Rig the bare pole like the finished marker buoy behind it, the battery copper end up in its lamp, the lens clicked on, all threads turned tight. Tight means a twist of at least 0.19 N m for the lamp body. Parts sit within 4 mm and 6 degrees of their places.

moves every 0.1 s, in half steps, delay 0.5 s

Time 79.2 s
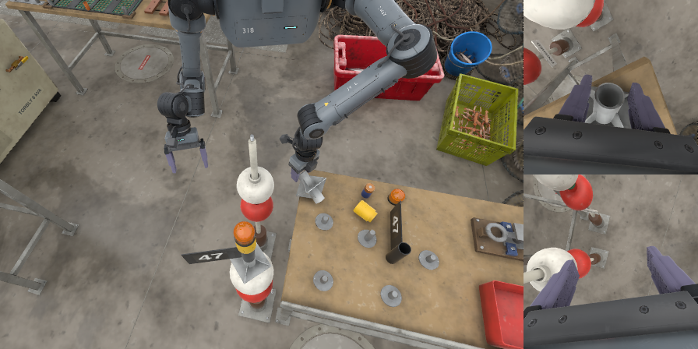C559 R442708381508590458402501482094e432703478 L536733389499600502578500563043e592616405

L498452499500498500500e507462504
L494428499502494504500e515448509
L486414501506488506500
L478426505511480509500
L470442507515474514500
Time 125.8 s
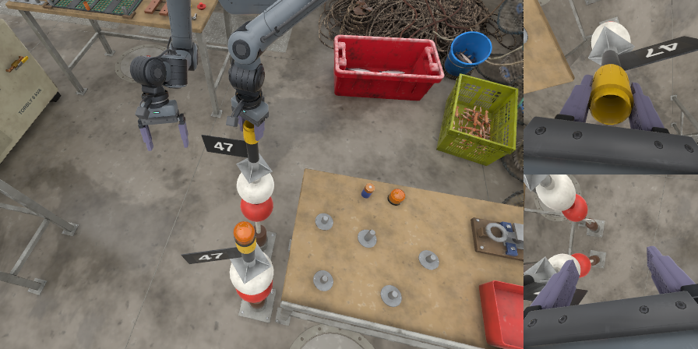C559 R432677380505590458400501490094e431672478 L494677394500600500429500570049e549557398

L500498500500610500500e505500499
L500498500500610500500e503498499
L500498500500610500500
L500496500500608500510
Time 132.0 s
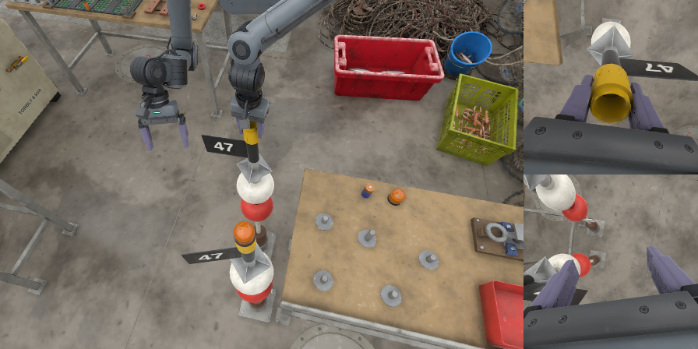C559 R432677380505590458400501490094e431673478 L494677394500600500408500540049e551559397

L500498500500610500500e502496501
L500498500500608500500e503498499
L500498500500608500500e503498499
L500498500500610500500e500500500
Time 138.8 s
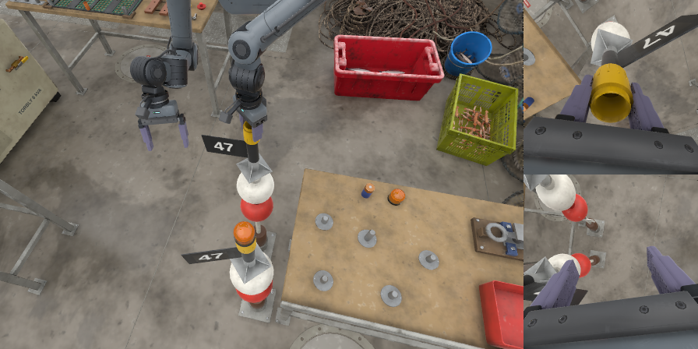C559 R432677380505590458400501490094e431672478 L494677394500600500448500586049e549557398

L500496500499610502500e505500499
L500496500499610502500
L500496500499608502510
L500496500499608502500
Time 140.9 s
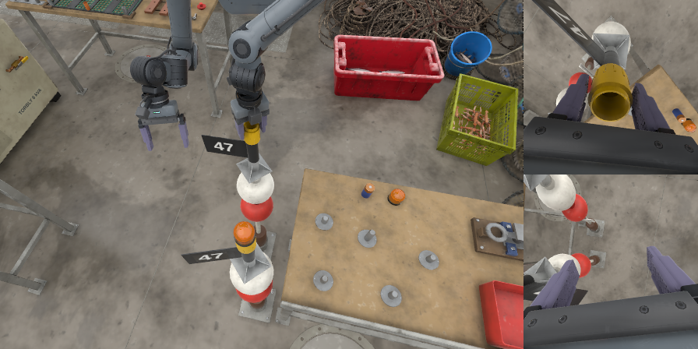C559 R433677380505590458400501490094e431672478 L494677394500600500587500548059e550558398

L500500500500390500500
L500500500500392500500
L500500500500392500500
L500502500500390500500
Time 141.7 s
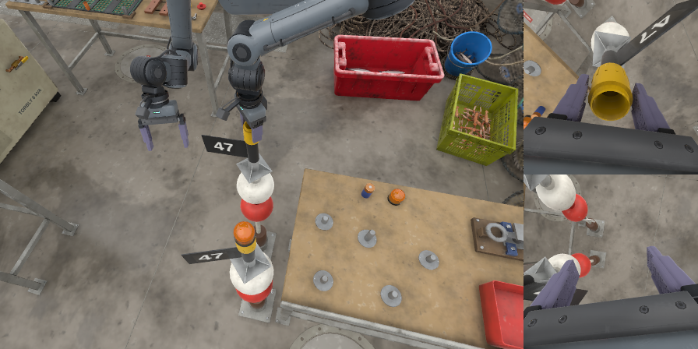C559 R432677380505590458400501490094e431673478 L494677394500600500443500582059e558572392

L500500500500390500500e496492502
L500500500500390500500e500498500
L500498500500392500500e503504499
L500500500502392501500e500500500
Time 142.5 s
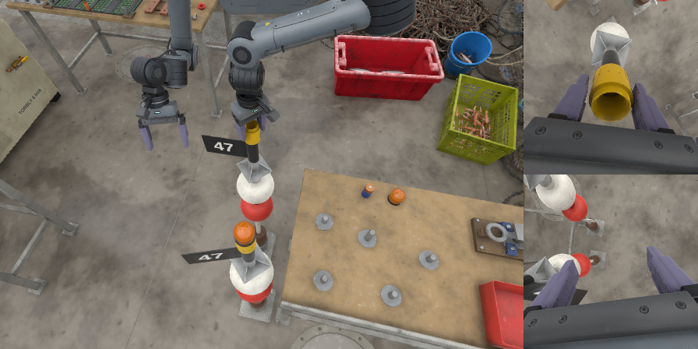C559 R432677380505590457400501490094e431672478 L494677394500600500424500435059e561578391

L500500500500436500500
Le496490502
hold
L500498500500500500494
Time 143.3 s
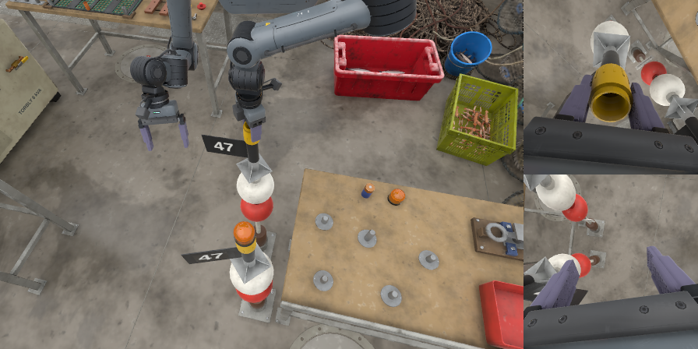C559 R433677380505590458400501490094e431672478 L494677394500600500544500410050e560577391

hold
L500496500
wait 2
L500496500500542500500
L500496500500584500500
L499496502500598500500
L499496502500598500500e486466508
L499496502500598500500
L499496502500600500500
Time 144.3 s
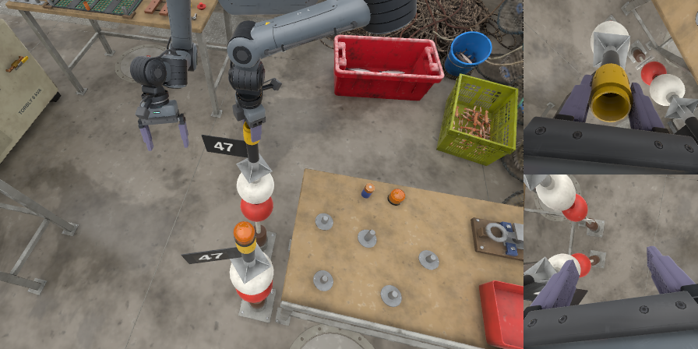C559 R433677380505590458400501490094e431673477 L494677394500600500544500410050e560577391

L499496502500600500500e487468511
L499496502500598500500
L501496503498598499500
L501496503498598499500e482464515
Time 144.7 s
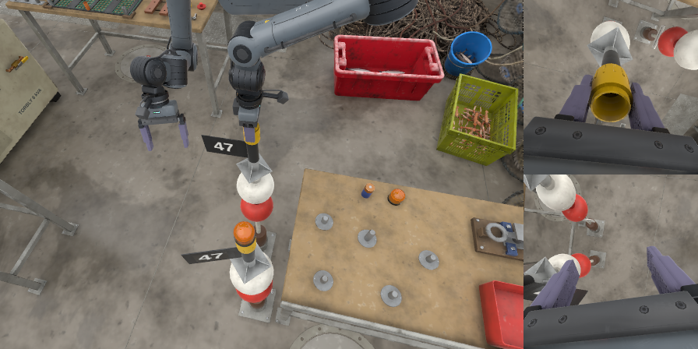C559 R433677380505590457400501490094e431672478 L494677394500600500477500403050e559572392

L501496503498600499500
L501496503500600500500
L501496503500598500500
L501496503499598502500e492482509
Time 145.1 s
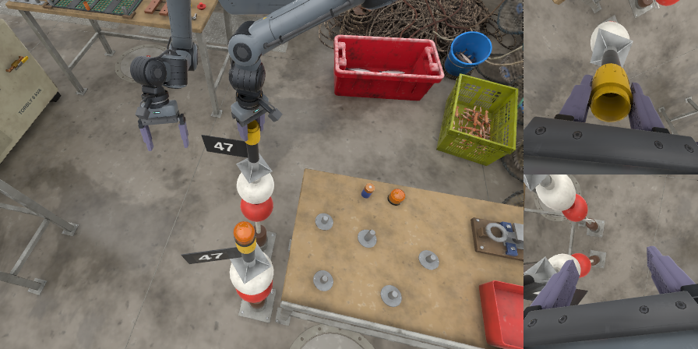C559 R433677380505590458400501490094e431672478 L494677394500600500417500445050e555566394

L501496503499600502500
L501494503499600502500e502496501
L501494503499598502500e505500499
L502494501499598502500e508500498
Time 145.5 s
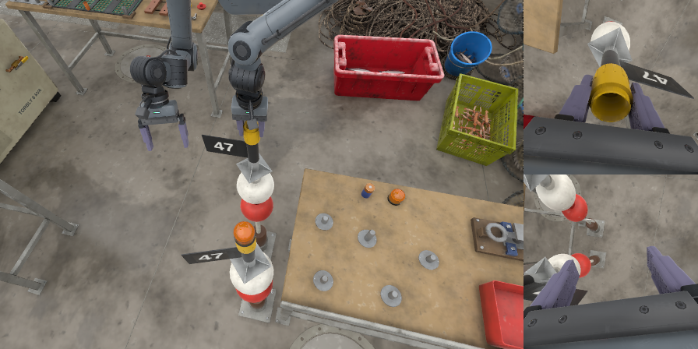C559 R432677380505590458400501490094e431672478 L494677393500600500401500517050e551560397

L502494501499600502500e504496500
L502494501500592500500e505498499
L502494501500556500500
hold
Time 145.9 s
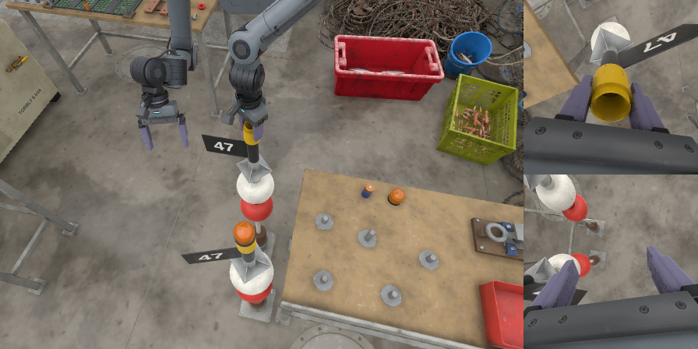C559 R432677380505590457400500490094e431672478 L493678394500600500440500580050e549557398

hold
L502494501500500500500
hold
L502494501500506500500
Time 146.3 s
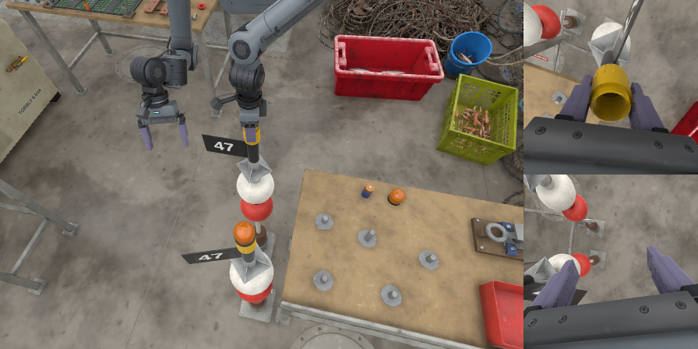C559 R432677380505590458400501490094e431672478 L493678394500600500508500600050e550558398

L502494501500542500500e505500499
L502494501500582500500e504496500
L502494501500598500500e503492502
L502494501500594500500e501492503
L502494501500560500500
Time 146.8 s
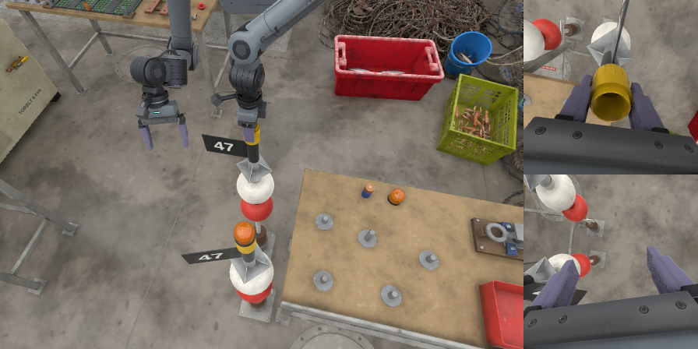C559 R432677380505590458400501490094e431672478 L493678394500600500517500599050e550558398

hold
L502494501500504500500
hold
L502494501500508500500
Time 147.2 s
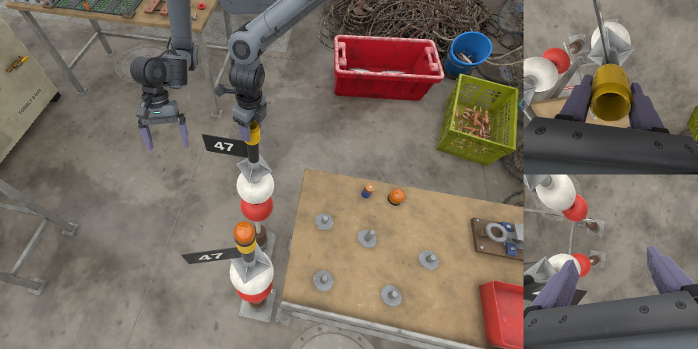C559 R432677380505590458400501490094e431672478 L493678394500600500563500577050e550558398

L502494501500544500500e508502498
L500494500499584502500
L500494500500602500500
L500494500500598500500
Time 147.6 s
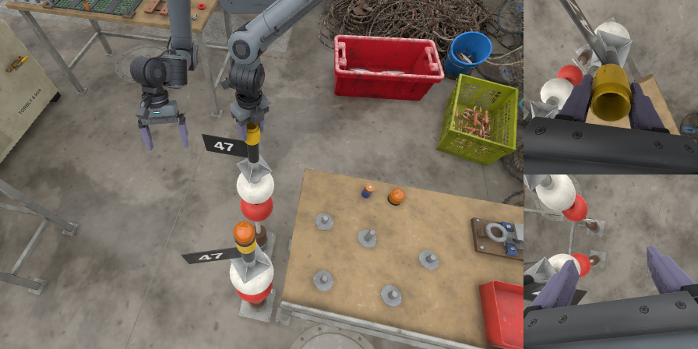C559 R432677380505590458400501490094e431672478 L493678394500600500581500558050e549557398

L501494498500564500500
L501496503500526500500
hold
L500496500
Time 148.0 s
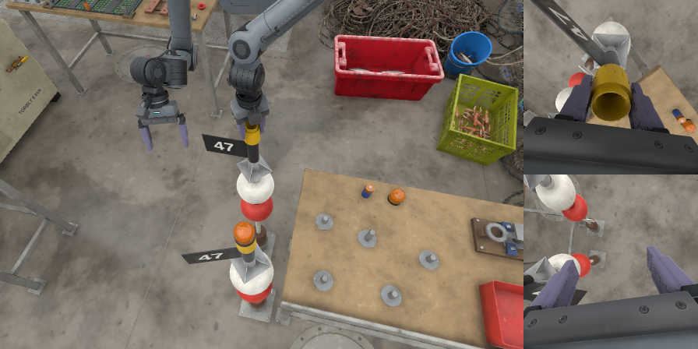C559 R433677380505590458400501490094e431673478 L494678394500600500595500530050e549557398

L500496500499506502523
hold
hold
hold
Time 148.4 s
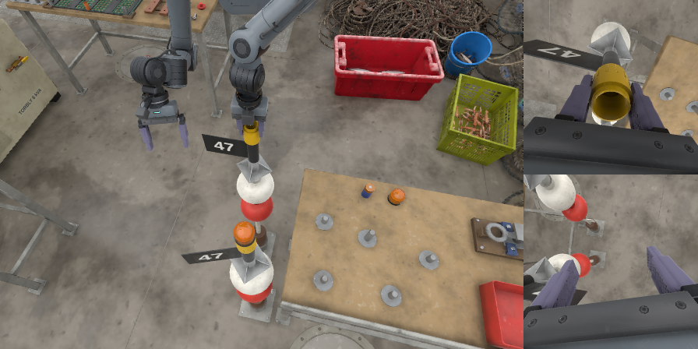C559 R432677380505590458400501490094e431673478 L494677394500600500599500486049e546554401

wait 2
L500496500
L500476500
L500452500500498500500
L500426493501494498500
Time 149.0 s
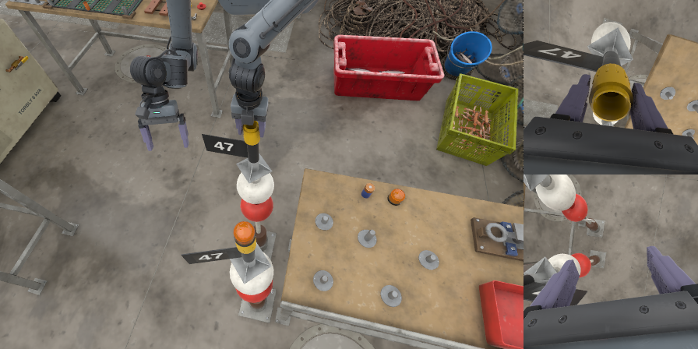C559 R432677380505590458400501490094e431673478 L493677394500600500599500485062e547553401

L500412481501486498490
L496426467503476499500
L495446457504468500500
L496456453506464501500
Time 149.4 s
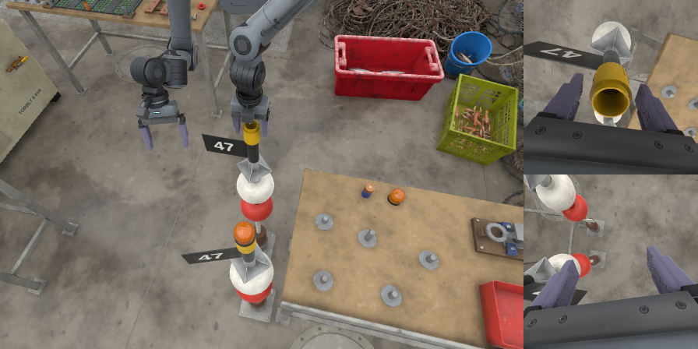C559 R432677380505590458400501490094e431673478 L494675394500600500599501483072e548551401

L495458450504462500500
L496464453504464500500
L496470456504464500500
L503484457504462500500
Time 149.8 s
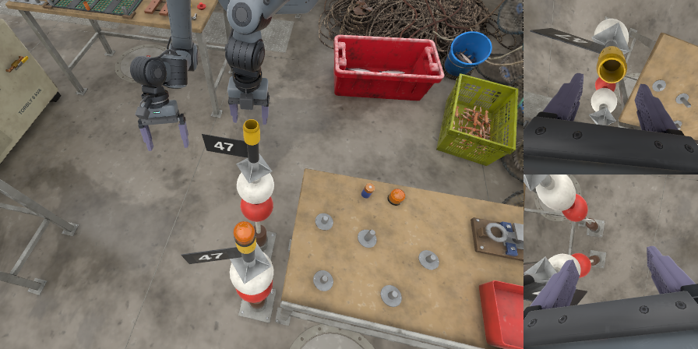C559 R433677380505590458400501490094e431673478 L493658390500600501600500494065e553542405

L509500461504464500500
L516518465503464502500
L520534470503464502500
L525554473503464502500
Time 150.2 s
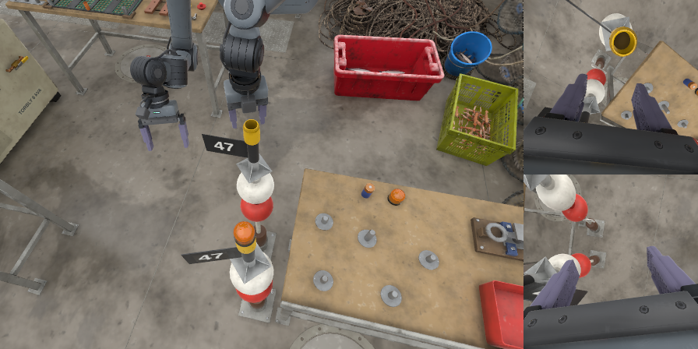C559 R432677380505590457400501490094e431673478 L493649379498600505598501522062e555542405

L531568476503462502500
L534576478502462504500
L534578478502464504500
L535578481502464504500
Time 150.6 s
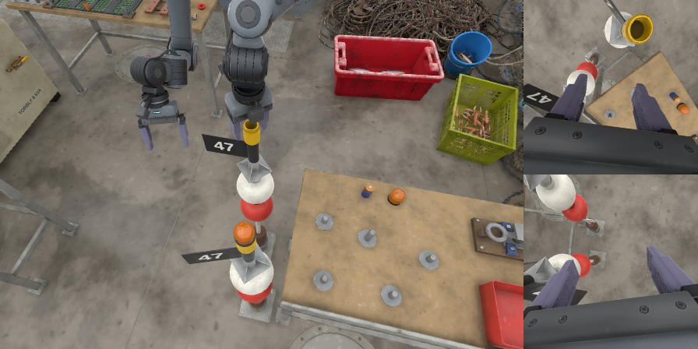C559 R432677380505590458400501490094e431673478 L495648371496600507587500549062e558546402

L535580481502464504500
L534578478502464504500
L535578477502464504500
L535576477501464505500
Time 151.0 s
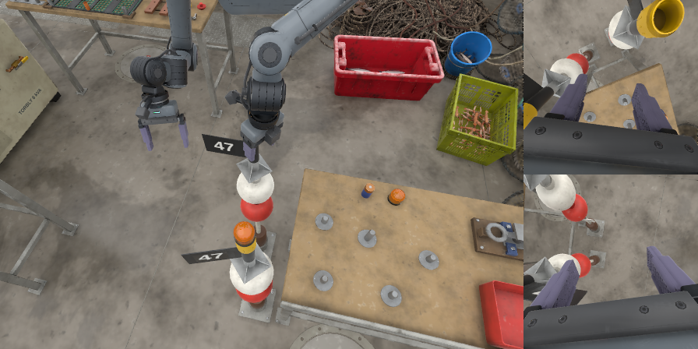C559 R432677380505590458400501490094e431673478 L501662365492599508570500571062e564557396

L532570477500466504500e539568493
L518542485499478502500e525550497
hold
L498498499500500500500
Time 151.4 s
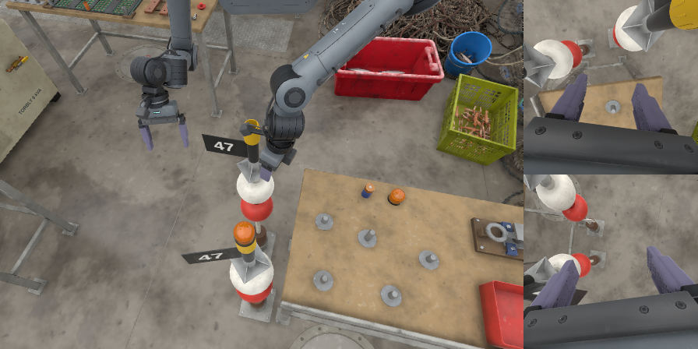C559 R433677380505590458400501490094e431673478 L509680361487599508548500588062e571570392

hold
hold
L514526485501484503500
L526550469500470504500
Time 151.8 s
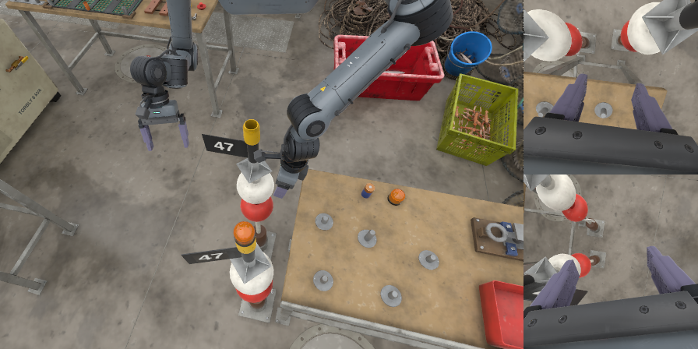C559 R433677380505590458400501490094e431672478 L515694357483598505526500597062e578584390

L532556463500464504500
L529548457500462504500
L524542452500462504500
L526536450500464504500
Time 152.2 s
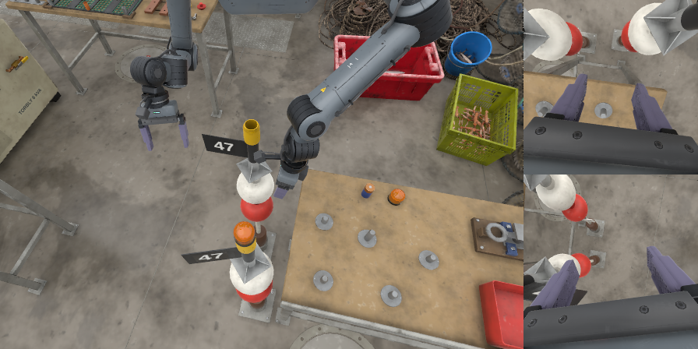C559 R433677380505590458400501490094e431672478 L515694357483598505526500597062e578584390

L530532455500464504500
L534530462500462504500
L545528476498462503500
L552526492497464505500
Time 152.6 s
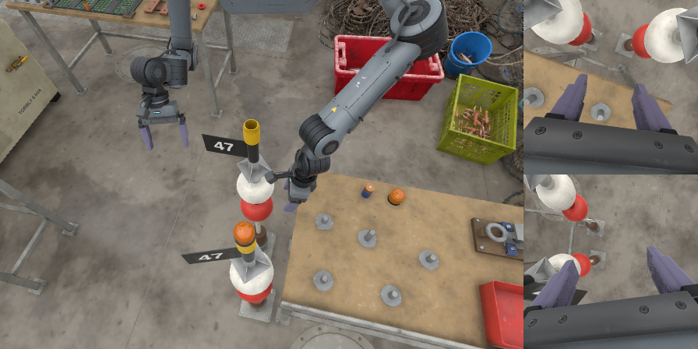C559 R433677380505590458400501490094e431672478 L521705349479598500500500600062e582594391

L562522509497464505500
L572518525498464503500
L578518540498464503500
L584516551497464505500
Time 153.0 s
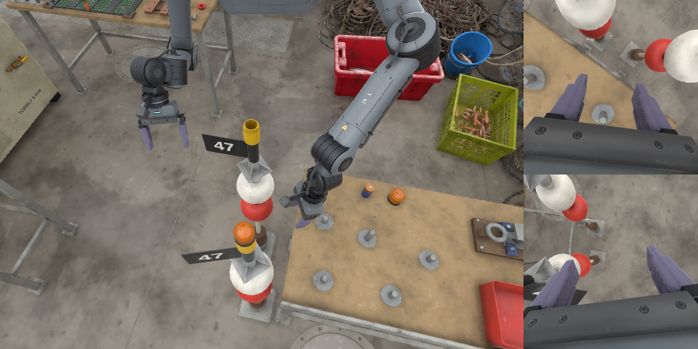C559 R432677380505590458400501490094e431672478 L528712339476597494472499596062e583602392

L588514555497462505500
L589516554496464502500
L587516553496464502500
L588516555498464503500e573500561
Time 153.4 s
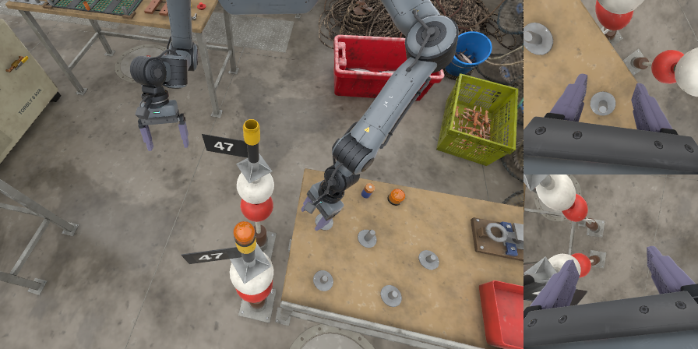C559 R433677380505590458400501490094e431672478 L542717341477596485446500584062e597605397

L591516558498464503500e568496562
L591514555496464502500
L590516556496464502500
L586514554497464501500
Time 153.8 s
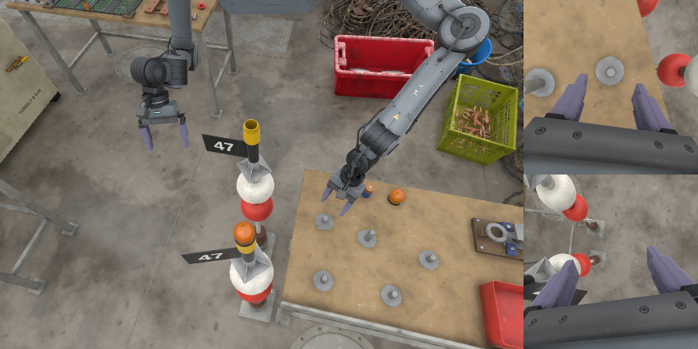C559 R433677380505590458400501490094e431673478 L560721353479595476425500566062e618607408

L572512543497470501500
L550508530497480501500
L526504516498490499500
hold
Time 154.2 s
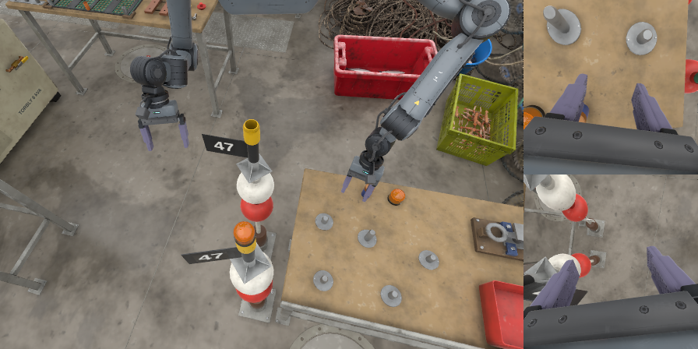C559 R433677380505590458400501490094e431673478 L580724366485594469409500542062e633607423

hold
L500500500500500500500
L500504500
L499516495
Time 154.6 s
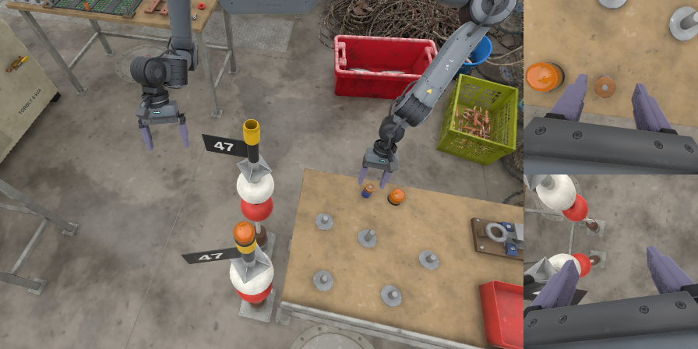C559 R433677380505590458400501490094e431672478 L595727376492593464402500521062e641607435

L497528489
L496534491
L498530492
L499518497
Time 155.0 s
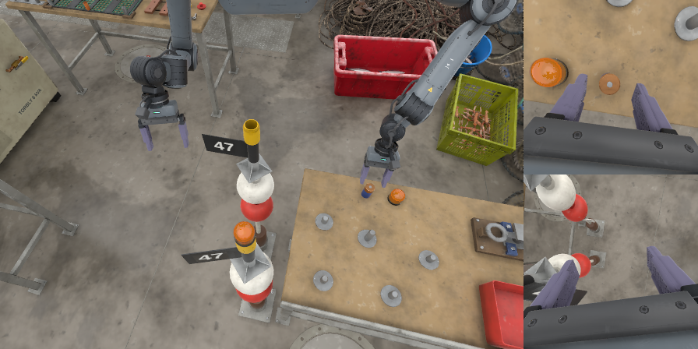C559 R432677380505590458400501490094e431672478 L596727376493593464402500520062e642607436

hold
L500500500
hold
hold
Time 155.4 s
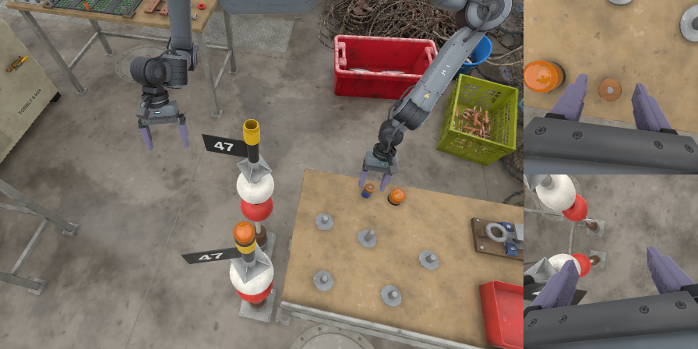C559 R432677380505590458400501490094e431672478 L596732375493593464402500520062e639610433

hold
L500502500
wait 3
L500498500
L500496500499500502460
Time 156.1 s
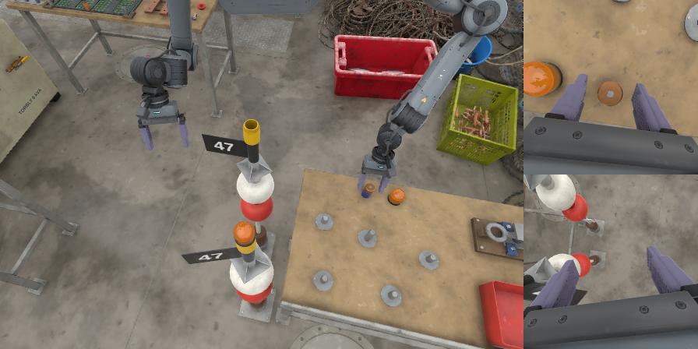C559 R433677380505590458400501490094e431672478 L596734374493593464402500520062e638611432

L500498500499500502460
L500500500500500500460
L500500500
hold
L500500500500500500460
L500500500500500500462
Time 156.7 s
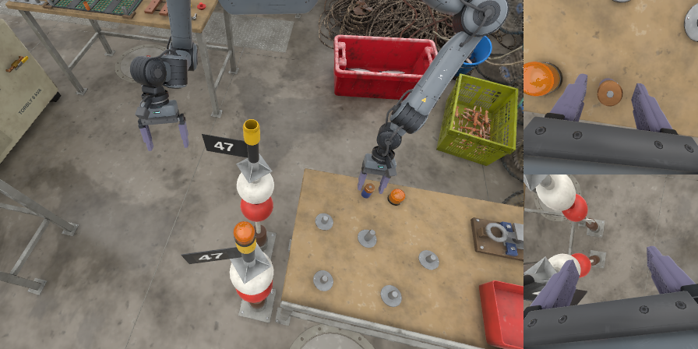C559 R432677380505590458400501490094e431672478 L596734374492593463402500520062e639611432

hold
L500496500
L500478500
L498454499e514470508
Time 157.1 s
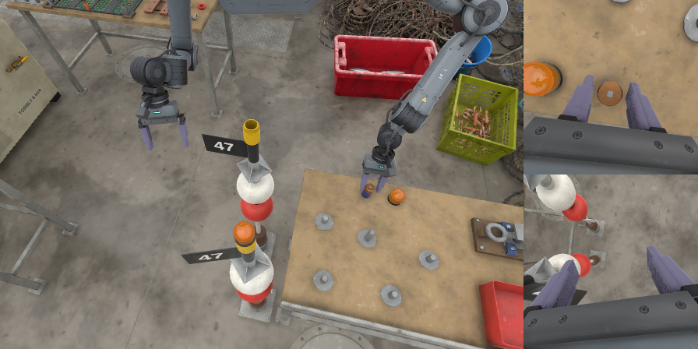C559 R432677380505590458400501490094e431672478 L596734374492593463402500520038e639611432

L484428500500504500500
L462414501500508500500
L436420501500514500500
L417434502500518500500
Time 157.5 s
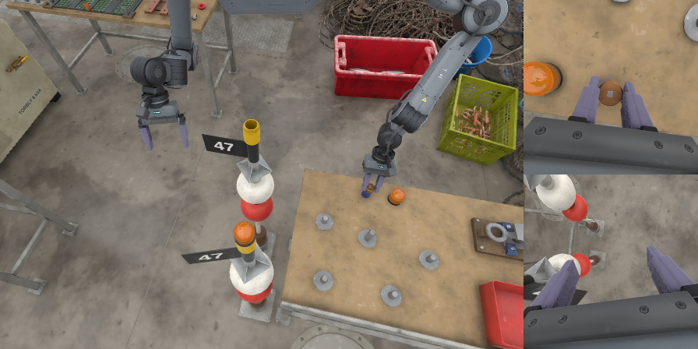C559 R432677380505590458400501490094e431672478 L596734374492593463402500520032e639611432

L407442503502520501500
L407444503500522500500e474486458
L407444503500522500500e471480452
L410444502500520500500
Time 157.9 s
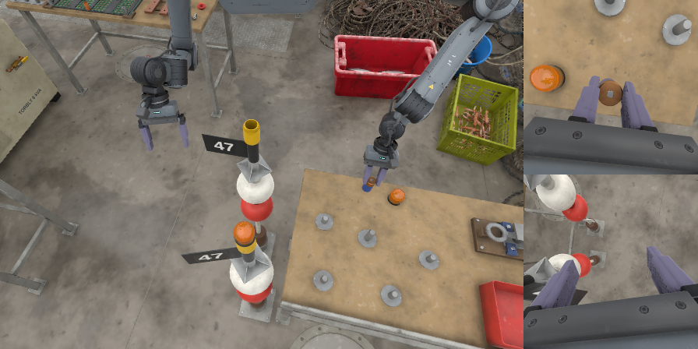C559 R433677380505590458400501490094e431672478 L592720374491593463403500523032e642604435

L410444502500520500500
L409444504500522500500
L407444503500522500500
L409442504502520501500e446472446
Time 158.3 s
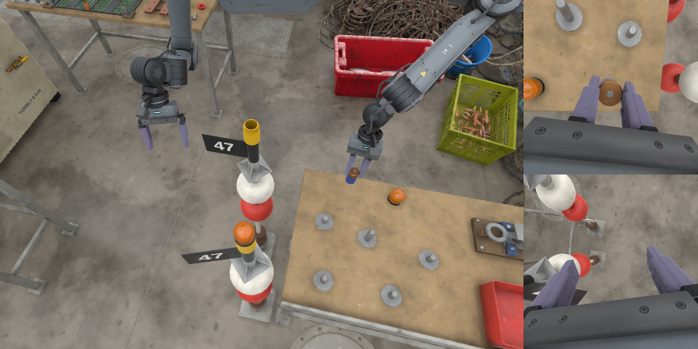C559 R432677380505590458400501490094e431672478 L573706375486593465407500537032e639600429

L414436507502522501500e447462452
L419432510500526500500
L422430514500526500500
L424426517500528500500
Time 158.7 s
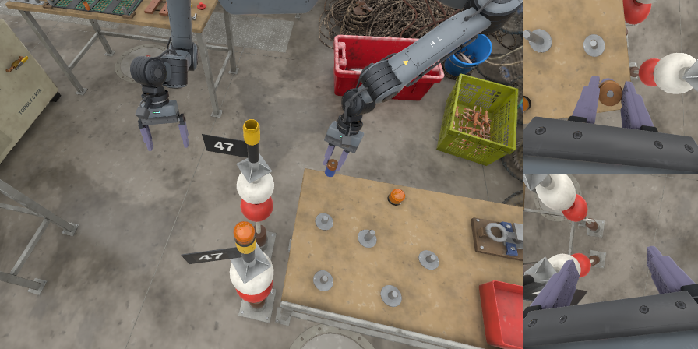C559 R433677380505590458400501490094e431672478 L553693375481593468414500552032e631596418

L425424520500528500500
L425428520500528500500
L422432525500528500500e442454477
L419438533499524502500e438456479
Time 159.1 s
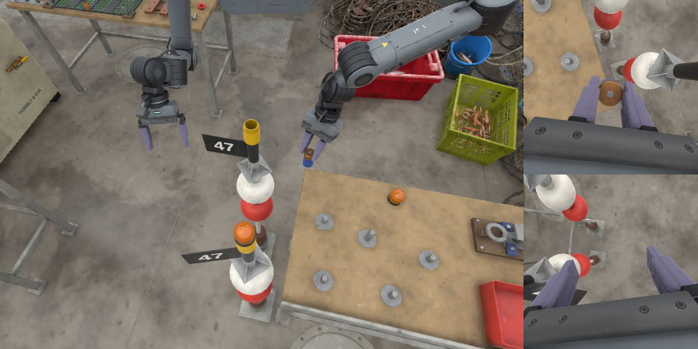C559 R432677380505590457400500490094e431672478 L533680376475593472425500566032e620589407

L418448544499520502500e435464480
L421462550500518500500e430472481
L435478545500512500500
L453488535500506500500
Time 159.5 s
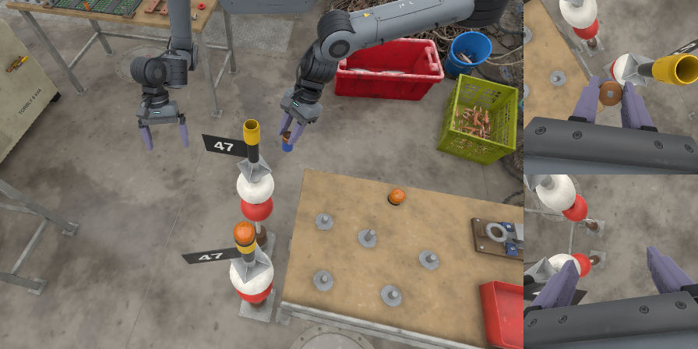C559 R433677380505590458400501490094e431672478 L517663380470593478441500580032e608580400

L476496521
hold
hold
hold
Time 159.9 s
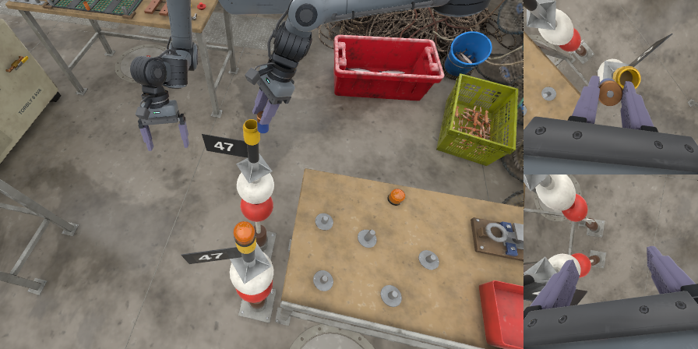C559 R433677380505590458400501490094e431672478 L499652388467593483455500589032e593572395

L500508500
L500516500
L500520500
L500522500
